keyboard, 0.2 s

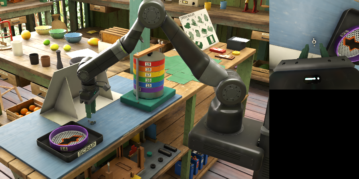R -198 724 1302, 0 100 0, -30 0 -95, 37. Camera 796, 0 42 91, 100 0 0

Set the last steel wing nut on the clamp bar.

> d1 f19
